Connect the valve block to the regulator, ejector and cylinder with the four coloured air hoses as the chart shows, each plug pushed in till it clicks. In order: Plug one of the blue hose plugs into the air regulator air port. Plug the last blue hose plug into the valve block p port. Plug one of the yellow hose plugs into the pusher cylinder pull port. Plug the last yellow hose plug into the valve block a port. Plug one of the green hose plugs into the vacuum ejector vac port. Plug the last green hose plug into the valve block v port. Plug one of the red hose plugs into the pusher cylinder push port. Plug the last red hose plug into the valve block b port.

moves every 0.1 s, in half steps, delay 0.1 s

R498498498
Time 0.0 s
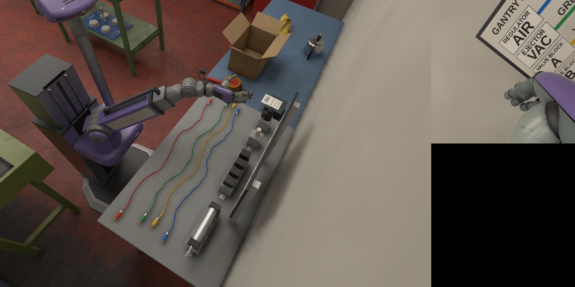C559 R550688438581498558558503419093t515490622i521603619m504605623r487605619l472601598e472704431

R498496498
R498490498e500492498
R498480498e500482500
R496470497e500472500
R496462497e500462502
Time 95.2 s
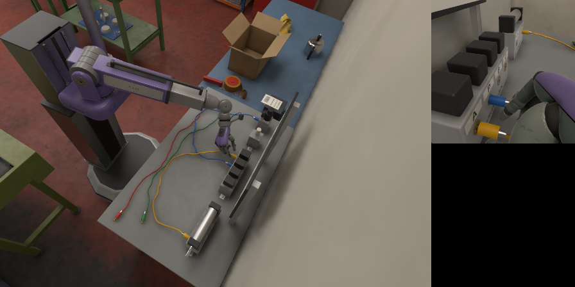C559 R548762396552579469448500414011t515527622i515569623m506536587r492531576l482532568e509719440

R498516498l501500501
R500508498
hold
Rl500500501
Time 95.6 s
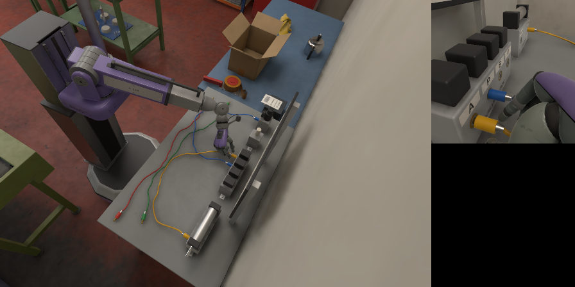C559 R548765396554579470451499413010t515527622i515568623m506536587r491532578l482533569e507722439

hold
Rt500502500i500497500
Rt500505500i501494499
Rt500505500
Rt500505500
Rt500505500i500505501
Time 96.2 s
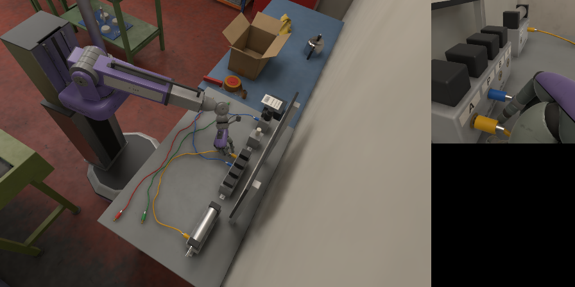C559 R548765396554579470451500413004t515531622i516563622m506537587r491532578l482532570e507722439

Rt500505500i499506501
Rt500504500
Rt500505500
Rt501505498i501493499m500500499
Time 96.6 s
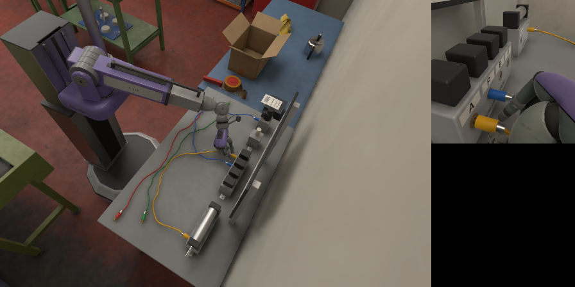C559 R548765396554579470451500413002t515536622i515568623m506537587r491532578l482532570e508722439

Rt502516493i503481496m500498496r500499496l501499498
Rt504525487i505471491l502499496
Rt503523488i504475492m500498496
R500498498500502498500t504523488i504476491m500498496r500499496l502500496
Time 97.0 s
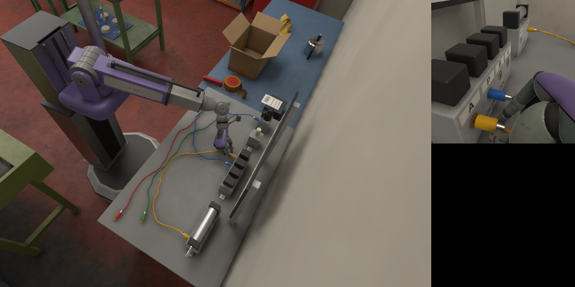C559 R548765396553579470451499413000t514540621i516562622m506535584r491531576l482532568e507722440

R507498497500512498500t504524487i505474490m500498496r500499496l502500496
R515498495500522500500m500498496r500499496
R523498494500528500500m501499496r500499496l501499496
R526500492500528500500m501499496r500499496l500499496
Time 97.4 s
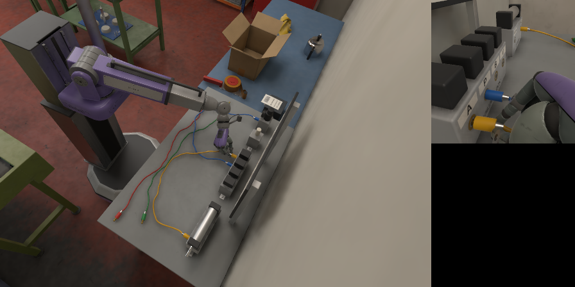C559 R548765396551579465444500417000t513542620i516561622m506534581r491530572l484531563e511722440

R526502492500522498500
R528502491500516498500t507521489m500499496r500499496l500500498
R530502491500512498500m500499496r500500496l500501498
R530504491498508498500
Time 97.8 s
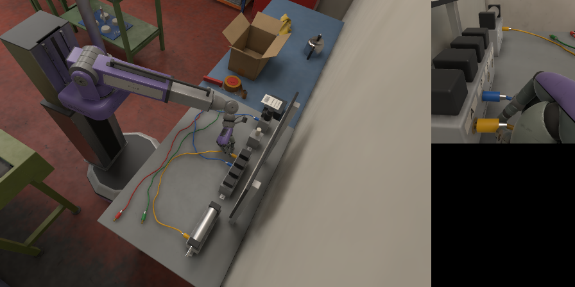C559 R549765396543579457430500429000t510545618i515564622m506536579r491529568l483530558e522722441

R524504492498504500500m501499496r500500496
hold
hold
R505502495500482498500m500499497r500500497
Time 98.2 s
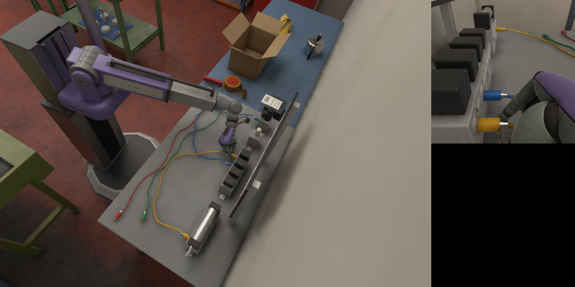C559 R551765396541579454427499432000t510546617i515565623m507536576r492529565l483531556e524723442

R492502499500468498500
R487502502500466498500
R487502504500474500500t507520490i506470489m500498498
R489500502500484500500t505514494i504478493
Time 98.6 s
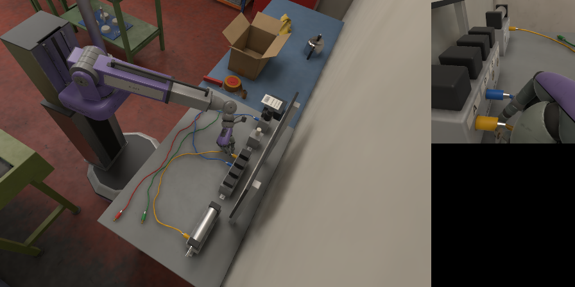C559 R549765396549578462440500420000t513545619i515564622m507535573r492529564l483531556e514723441

Rt504516492i504476492m500499498
Rt504520490i505474491m500499498
Rt504523487i505471489m500499498
hold
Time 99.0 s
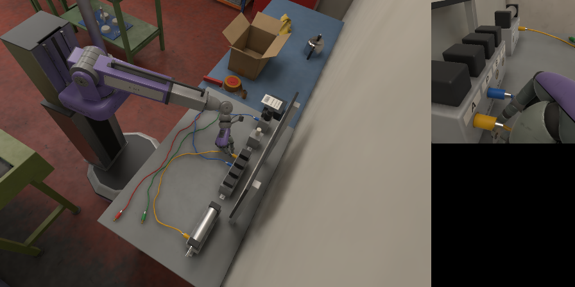C559 R549765396551578465444500417000t515543620i516562622m507533571r492529564l483531556e512723441

Rt503519490i504475491m500500501r500501500l500500502
R496498501t501504497i502488497m500502505r500501504l501500506
R498498500t500487501i499504500m500502510r500501506l500500511
Rt498480502i496509500m499502513r499502511l499501509
Rt498479502i497511500m499502512l499500505
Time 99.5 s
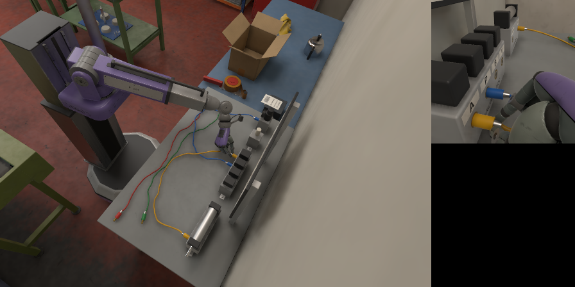C559 R549765396551578465444500417000t516541620i518563622m507534575r492529569l483531561e512723441

Rt499488501r500501506l500500502
R496494499t500496500i499503500l500501505
R496490501
R482470507t500501500i500499500
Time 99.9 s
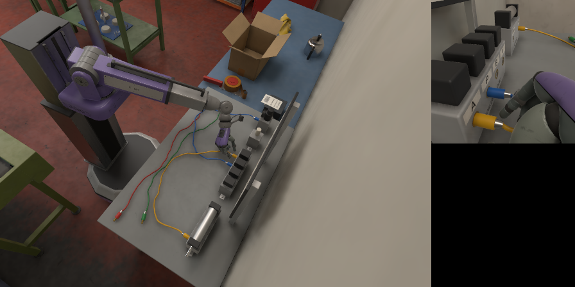C559 R549765397551579465444500417017t515522622i515573623m506536587r491531578l482531567e512722441

R462442520
R449426538502492500500
R449434558506480501500
R462454566508470501500
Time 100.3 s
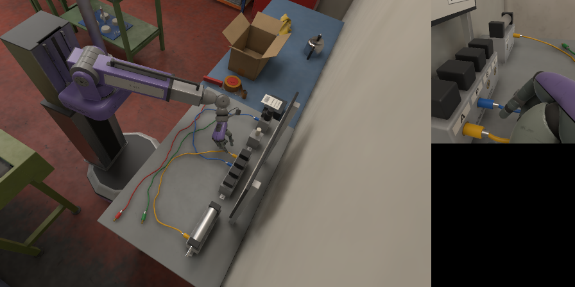C559 R543756401551579466445500416016t515523622i515572623m506536587r492531578l482532570e505714445

R478474565508466503500
R491488563508464503500
R497496560508464503500
R500498559510462502500
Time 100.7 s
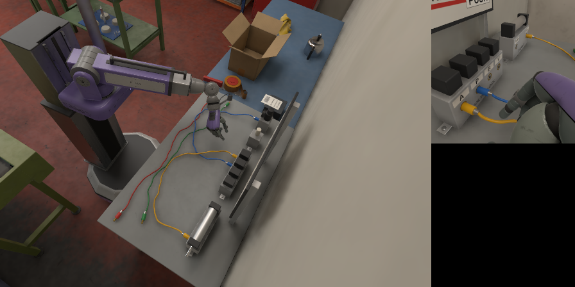C559 R538749417556581485468504405016t515523622i515572623m506536587r492531578l482532570e490706453

R502500557510462502500
R502500555510462502500
R506500556509462504500
R508498556509462504500
